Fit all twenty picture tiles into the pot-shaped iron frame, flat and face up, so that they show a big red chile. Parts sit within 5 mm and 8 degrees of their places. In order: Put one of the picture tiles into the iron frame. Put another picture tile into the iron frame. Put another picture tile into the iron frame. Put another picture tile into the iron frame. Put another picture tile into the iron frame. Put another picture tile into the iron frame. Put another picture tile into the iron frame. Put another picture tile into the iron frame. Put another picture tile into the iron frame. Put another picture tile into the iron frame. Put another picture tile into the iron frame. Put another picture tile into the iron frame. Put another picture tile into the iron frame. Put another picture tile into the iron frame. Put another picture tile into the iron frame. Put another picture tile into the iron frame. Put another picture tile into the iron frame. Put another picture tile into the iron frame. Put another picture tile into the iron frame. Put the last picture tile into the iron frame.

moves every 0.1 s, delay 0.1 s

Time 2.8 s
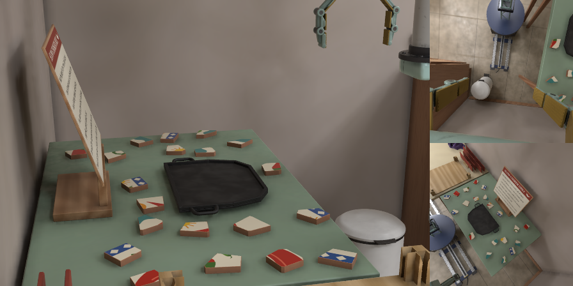C518 R598569685500600500402500482176e611380632

hold
B497500502
B491500507
B481500515
B471500523
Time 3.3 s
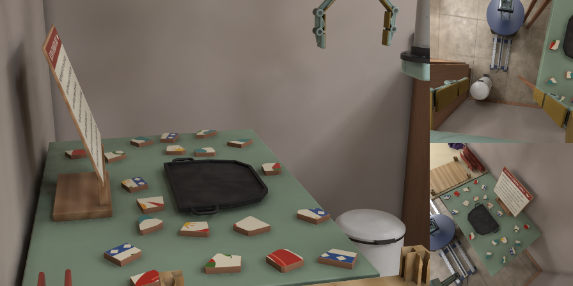C518 R596570682500600500402500481176e610380631

B461500530
B453501536
B446503542
B440505547
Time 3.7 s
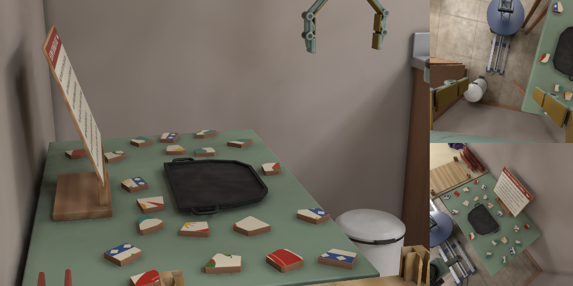C518 R582570658500600500404500470176e601380607

B436507550
B432509553
B431512554
B430516555
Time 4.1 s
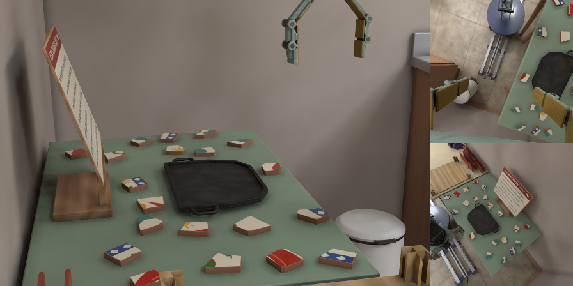C518 R567570625501600500409501458176e593380582

B433518553
B436519551
B441520548
B447521544
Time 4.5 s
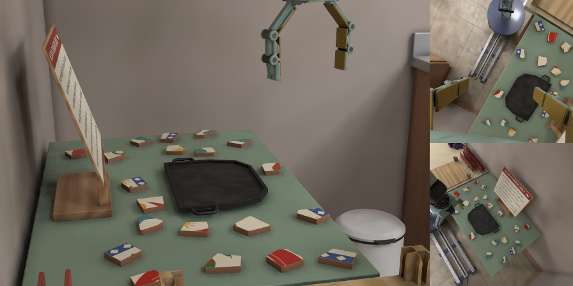C518 R551569583501600501416501445176e583380544

B454520540
B462517533
B471514526
B480511519
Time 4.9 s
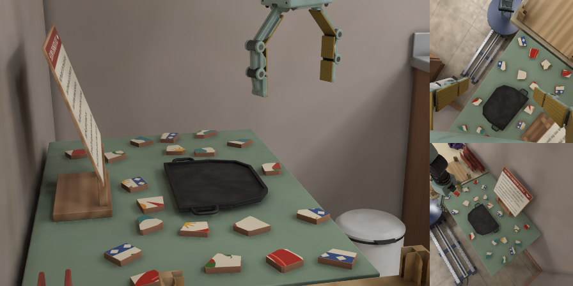C518 R540569552501600501423501437176e577380514

B488507511
hold
hold
hold
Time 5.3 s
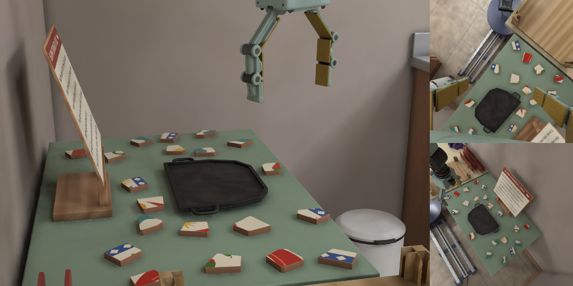C518 R538569544500600501425501434176e575380505

hold
hold
hold
hold
hold
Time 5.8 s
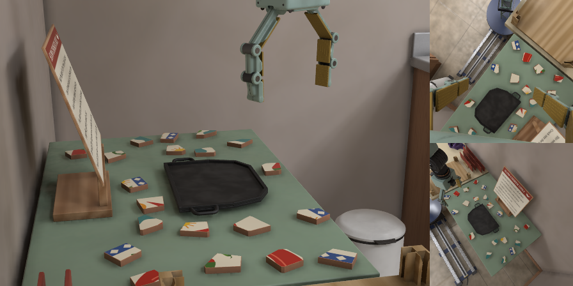C518 R538569544500600500424500434176e575380506

R500499500
Re503501497
Re504503495
Re505504494
Re506504494
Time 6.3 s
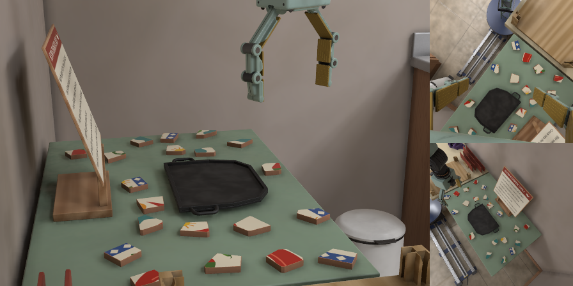C518 R538569544500600500424500434176e576381505

Re507505493
Re508507492
Re508507491
Re509508491
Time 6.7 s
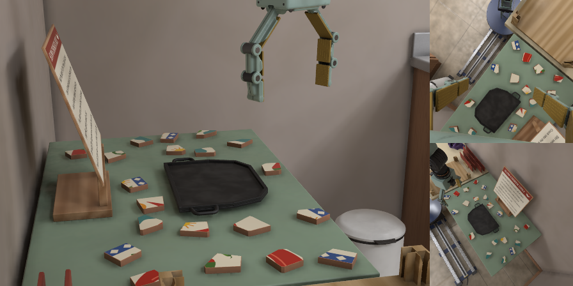C518 R538569544500600500424500434176e579383502

Re510509490
R500500500e510510489
Re511510489
Re510511489
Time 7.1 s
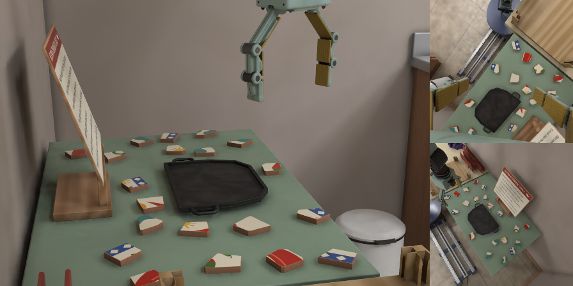C518 R538569544500600500424500434176e583386498

Re510512490
Re510512490
Re510512490
Re510512490
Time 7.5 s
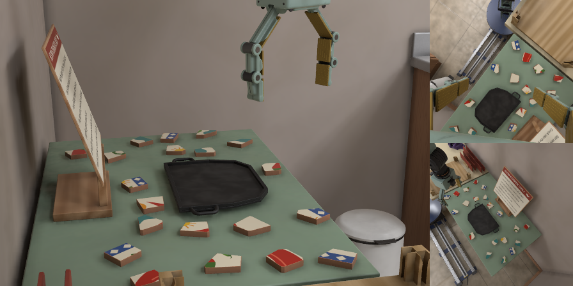C518 R538569544500600500424500434176e588390493

Re509513490
Re509513490
Re509513490
Re509514491
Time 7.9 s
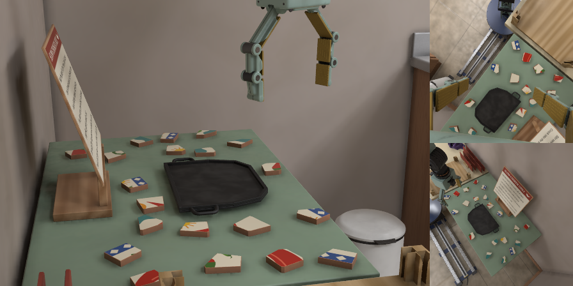C518 R538569544500600500424500434176e592395489

Re509514491
Re509514491
R500501500e508514491
Re508514492
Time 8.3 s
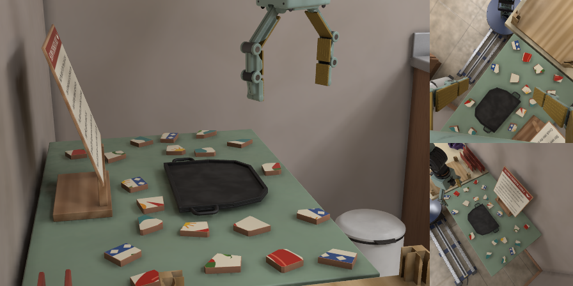C518 R538569544500600500424500434176e596401484

Re507512493
Re505509495
R500501500e503507497
Re502506498
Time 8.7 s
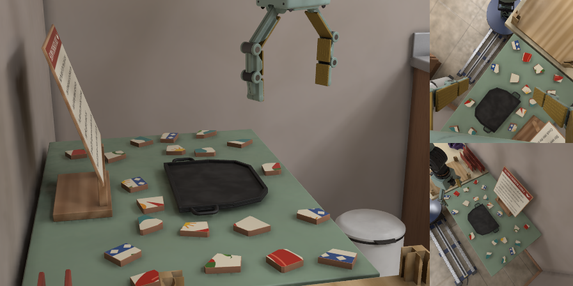C518 R538569544500600500424500434176e599405481

hold
R500501500
hold
hold
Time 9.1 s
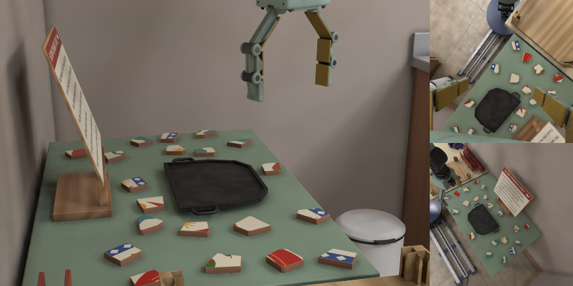C518 R538569544500600500424500434176e600407481

hold
hold
R495503497500503500460
R488508493500507500460
R473517486500514500460
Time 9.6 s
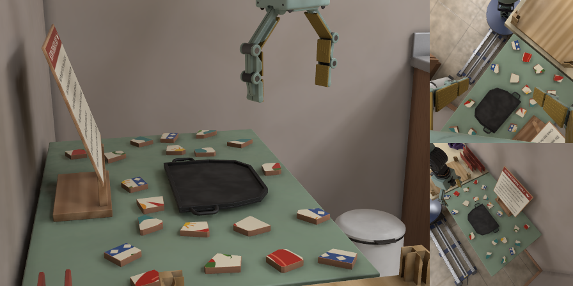C518 R537570544500600500424500436176e599407481

R460525480500521500460
R450530475500526500460
R448531473500528500460
R447532472500529501460
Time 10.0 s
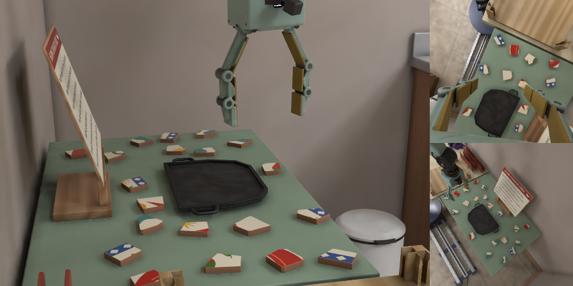C518 R520580535501600500407501464122e582415482

R446532472500529502460
R447532472500528502461
R447532472500528503500
R446533472500528503500
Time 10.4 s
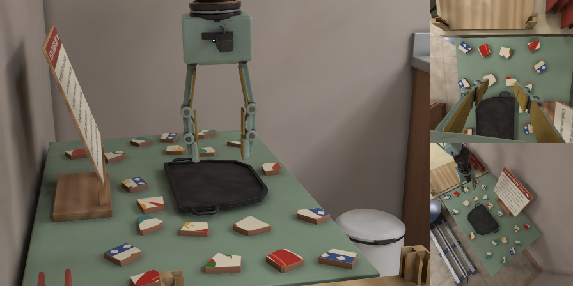C518 R501592525502600500400502500071e568422481

R447532472500529503500
R446532472500529502500
R448532473500528502500
R453529476500525503500
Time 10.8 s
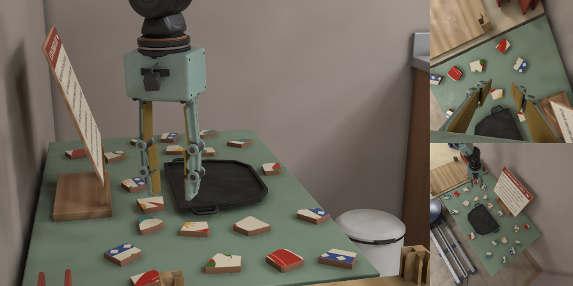C518 R476607512503600500411502545061e546439476

R460524480500521503500
R472516486500514503500
R482510491500509503500
R493504496
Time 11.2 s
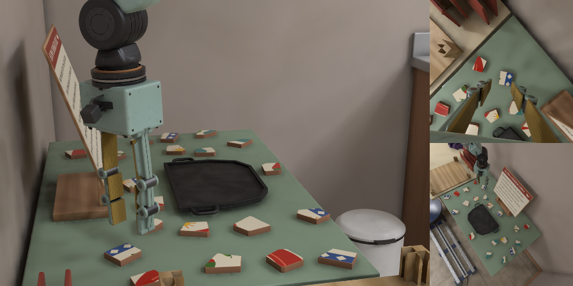C518 R463615505503600500425502566061e537446474

hold
R500500501
hold
hold
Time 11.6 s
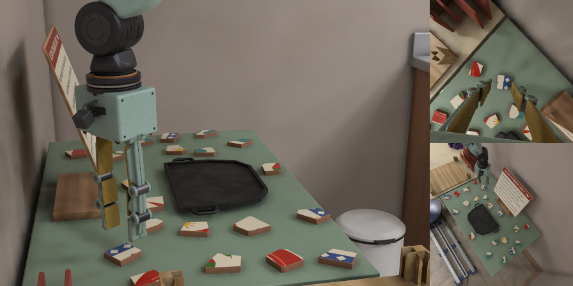C518 R461616504500600500427500568061e537447473

hold
hold
R499501502500501500500
R498504505
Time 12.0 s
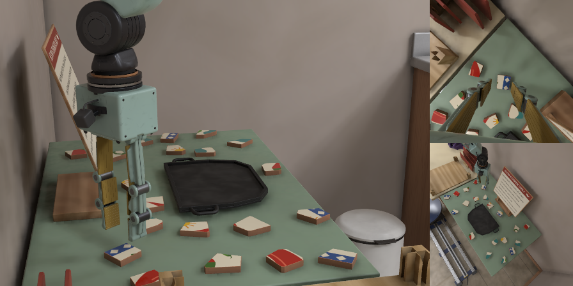C518 R461616504500600500427500568061e537446473

R497512505500501500500
R498520503500501500500
R499522501
R500518501
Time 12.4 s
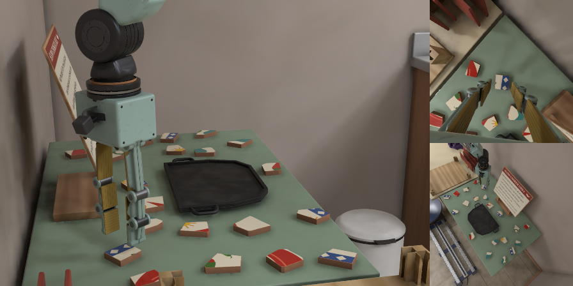C518 R460622505501600500428501570061e533451476

R500511500
R499506500
hold
hold
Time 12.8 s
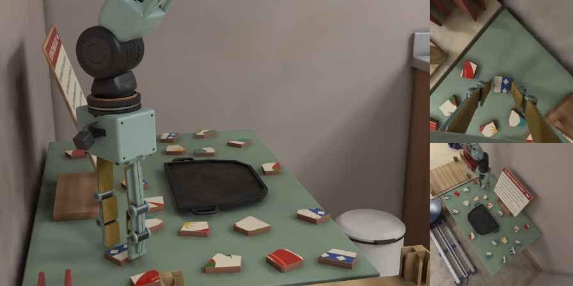C518 R460626505500600500428500570061e532453476

R501500500500500500482
hold
R500500500
hold
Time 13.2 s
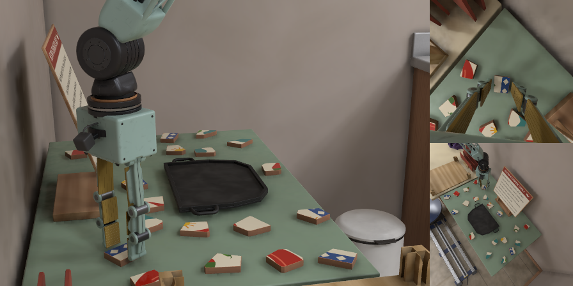C518 R460626506500600500428500570060e532453476

hold
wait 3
R500500500500500500518
hold
hold
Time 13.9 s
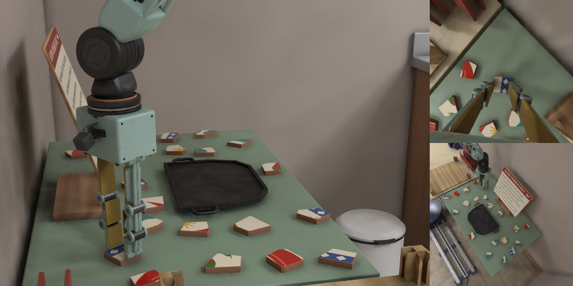C518 R460626505500600500428500570044e532453476

hold
hold
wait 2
R500501501
R501503501
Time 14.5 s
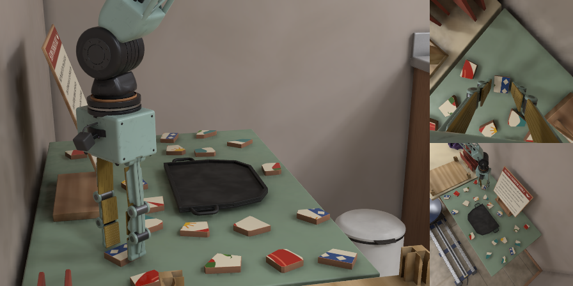C518 R460626506500600500428500570061e532453476

R501504501
R501503501
R501502501
R501501501500499500482
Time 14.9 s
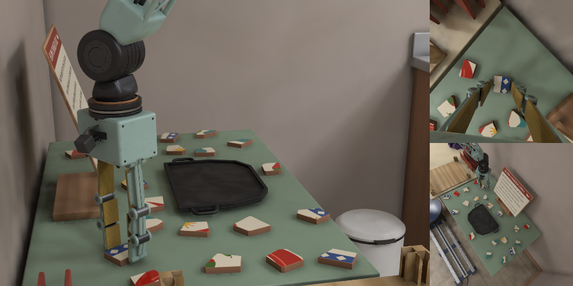C518 R460627506500600500428500570061e532454477

R500501500
hold
hold
hold
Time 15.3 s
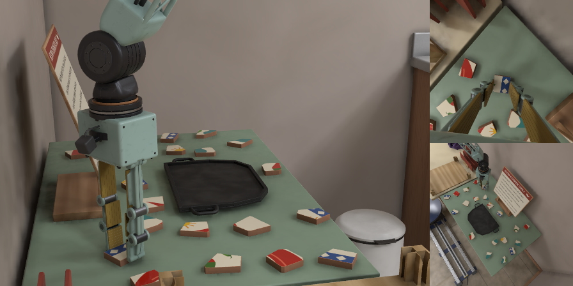C518 R460628506500600500428500569047e532454477

hold
R500500500500500500496
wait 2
R500494500
R500487500
R500476500
R500471500
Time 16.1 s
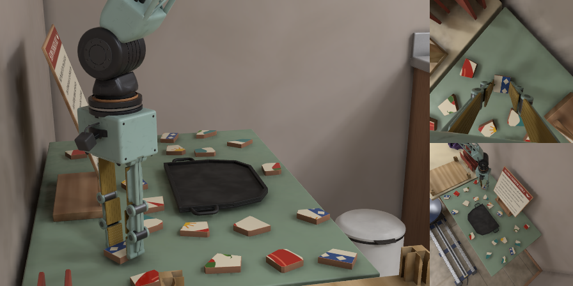C518 R460624506500600500428500569047e534451476

R500476500
R500487500
R500496500
R500498500
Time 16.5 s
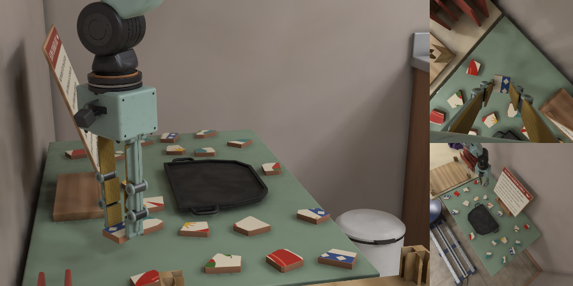C518 R460616506500600500428500569047e536447475

hold
hold
hold
R500499500e503501499
Re505503498
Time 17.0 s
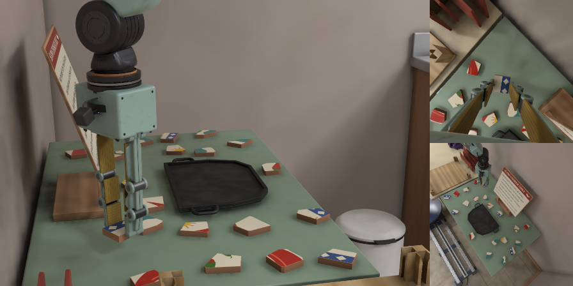C518 R460616506500600500428500569047e536447475

Re507506497
Re506506497
R500500500e505506498
R499500500e503504499
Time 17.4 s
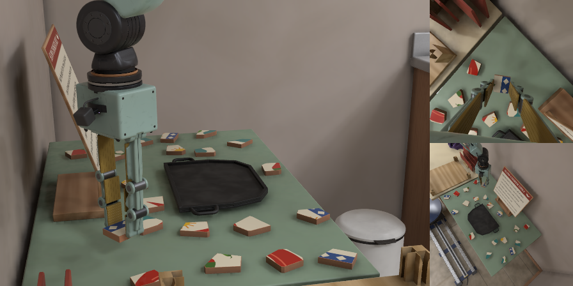C518 R460616506500600500428500569047e539450474

hold
R500500500
hold
hold
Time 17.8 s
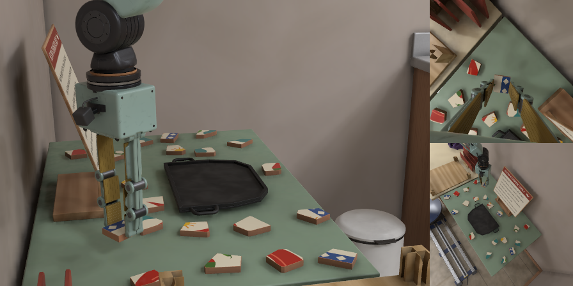C518 R460616506500600500428500569047e539450474

R503501506500498500500
R507500514500494501500
R516500530500485501500
R524499545500478501500
R529500556500473500500
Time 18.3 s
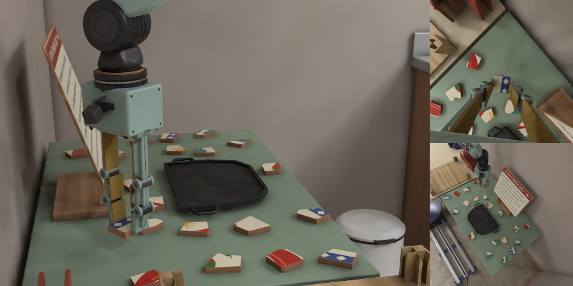C518 R463616512500600500421500561047e541450477

R531500560500472499500
R532501561501471499500
R531501560501471500500
R530502557502472500500
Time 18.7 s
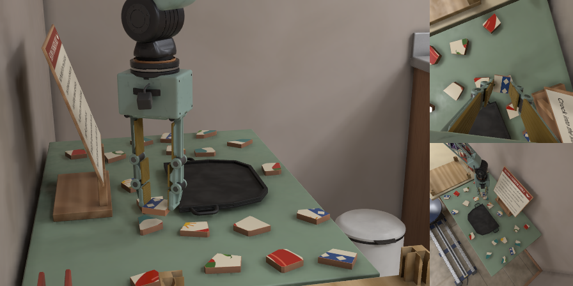C518 R477616539499600499402500520047e551451495

R528504553502474499500
R522506542502480499500
R515508530502486499500
R508507516502492500500
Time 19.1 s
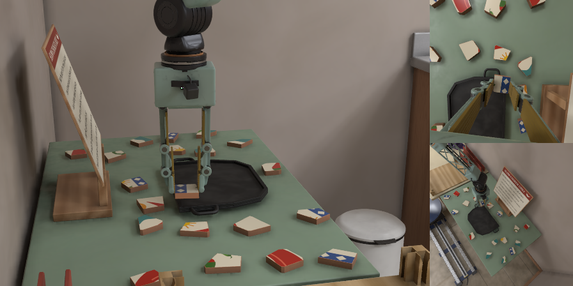C518 R488618559499600498401499487047e556454506

R503506507502496500500
R501503501
hold
hold
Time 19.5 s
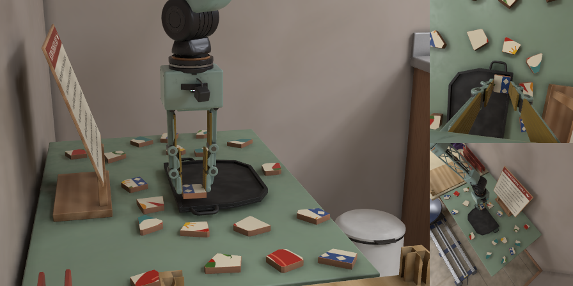C518 R489620562499600500402499481047e556454507

hold
hold
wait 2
R500501500500499499500
R499503500500498499500
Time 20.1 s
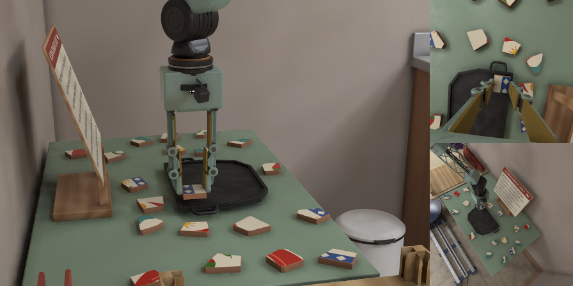C518 R489620562499600500402499482047e556454507

R499506500
R500507500
R500506500
R500506500
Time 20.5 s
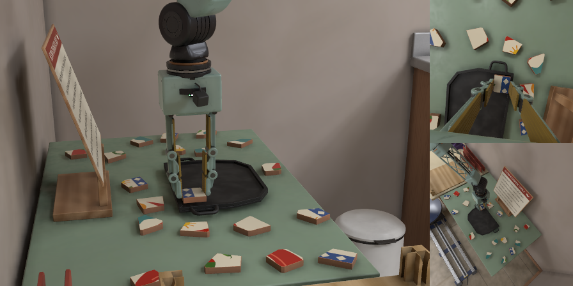C518 R489622562500600500402500480047e554456508

R499505499
R499504498
R499502498
R499502499
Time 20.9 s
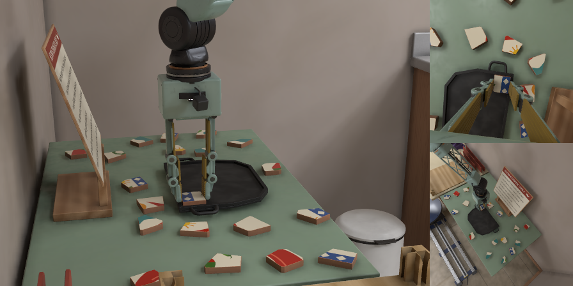C518 R488624561500600500402500480047e553457508

hold
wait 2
R500501500500500500510
R500501500500500500506
hold
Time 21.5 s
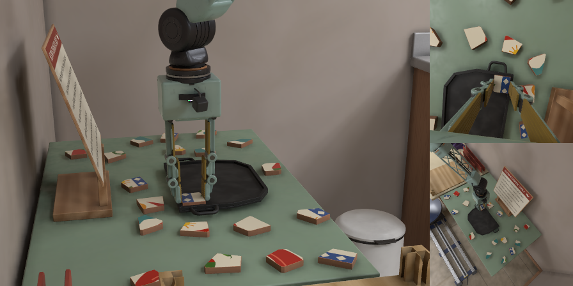C518 R488625561500600500402500480047e553457508

hold
hold
hold
R500495499
R500489499
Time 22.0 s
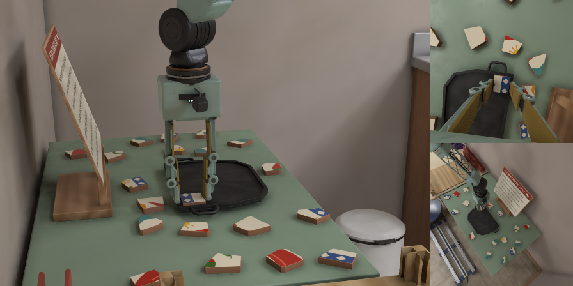C518 R488624561500600500402500480053e553457508

R502483498500499500503
R506483495500497500500
R519489483500492500500
R532495471500487500500
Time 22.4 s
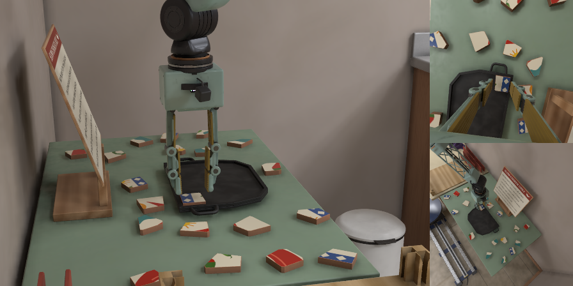C518 R490618559500600500403500477056e556453506

R543499461500483500500
R548499456500481500500
R550499454499481499500
R550500454499481498500
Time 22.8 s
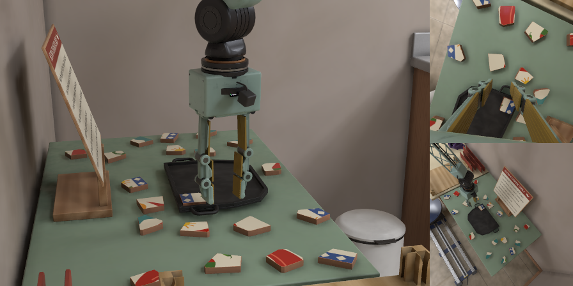C518 R510618541498600502413499451056e566438496

R550500454498480498500
R550500453498480498500
R551500454498480497500
R551500453498480497500
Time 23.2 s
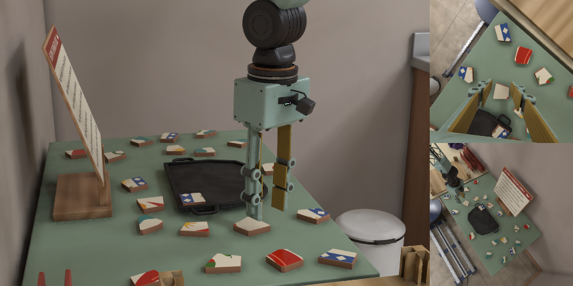C518 R531618522498600502430500428056e575428488

R549501455498480497500
R548502457498481498500
R540504464498484498500
R532506472498488498500
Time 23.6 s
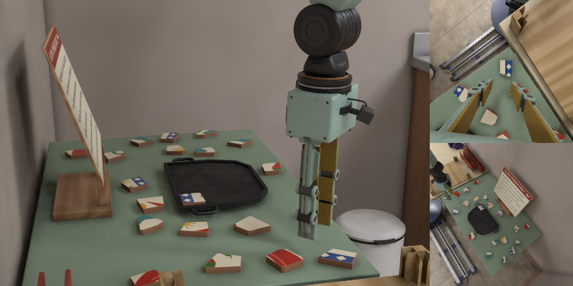C518 R548619506498600502449500414056e580423482

R519507482498493498500
R510506491499496498500
R504503497
R500502499
